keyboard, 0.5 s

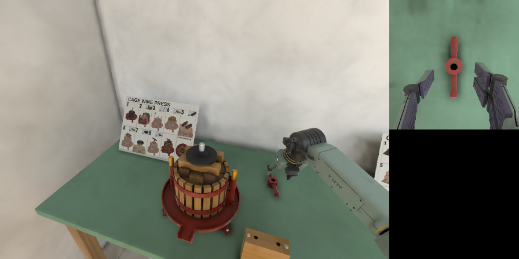R 334 517 541, 5 90 43, 99 0 -12, 66. Base. Camera 616, 0 51 86, 100 0 0

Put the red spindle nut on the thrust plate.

> d1 f26 w8
